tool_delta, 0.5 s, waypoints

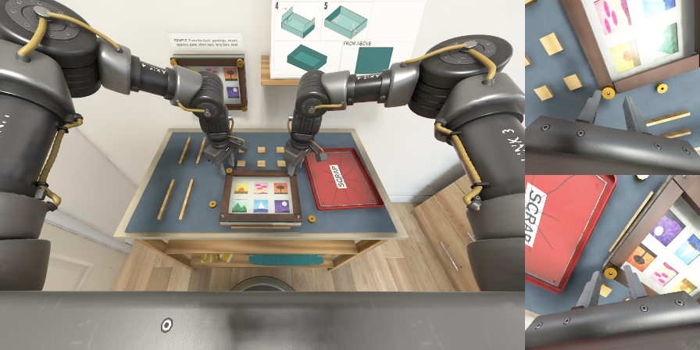R 119 496 411, 0 100 0, -66 0 -75, 40. L -131 496 415, 0 100 0, -55 0 -84, 40. Base. Head 0 53. Camera 595, 0 79 61, 100 0 0

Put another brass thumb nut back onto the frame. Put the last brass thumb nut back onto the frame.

R561539490500500375500 L511553490500500452500 B500500500
